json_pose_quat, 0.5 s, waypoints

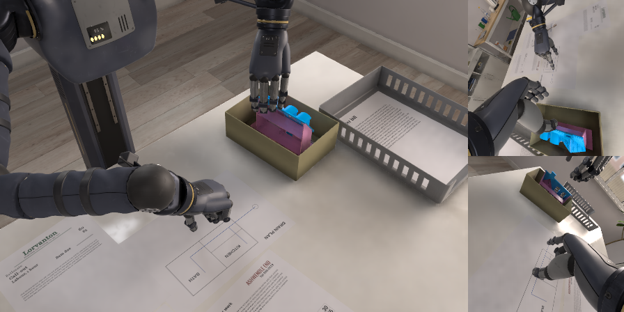R 549 -85 47, 0 0 -100, -3 100 0, 36, tips 24 24 127, 19 108 123, 6 41 69, -10 38 61, -22 38 56. L 460 145 183, -11 13 -99, -63 76 17, 54, tips 15 -12 124, 21 -81 126, 4 -82 125, -12 -82 122, -28 -84 109. Camera 995 -384 764, -54 45 -71, 66 75 -2
{"right": {"position": [0.549, -0.085, 0.047], "rotation": [0.000, 0.015, -1.000, -0.001], "gripper": 0.036, "thumb": [0.024, 0.024, 0.127], "index": [0.019, 0.108, 0.123], "middle": [0.006, 0.041, 0.069], "ring": [-0.010, 0.038, 0.061], "little": [-0.022, 0.038, 0.056]}, "left": {"position": [0.460, 0.145, 0.183], "rotation": [0.030, 0.339, -0.937, -0.081], "gripper": 0.054, "thumb": [0.015, -0.012, 0.124], "index": [0.021, -0.081, 0.126], "middle": [0.004, -0.082, 0.125], "ring": [-0.012, -0.082, 0.122], "little": [-0.028, -0.084, 0.109]}}

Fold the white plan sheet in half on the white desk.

{"right": {"position": [0.550, -0.085, 0.048], "gripper": 0.072, "thumb": [0.015, -0.012, 0.123], "index": [0.016, 0.105, 0.124], "middle": [0.006, 0.044, 0.074], "ring": [-0.010, 0.040, 0.065], "little": [-0.021, 0.039, 0.059]}, "left": {"position": [0.459, 0.144, 0.183]}}
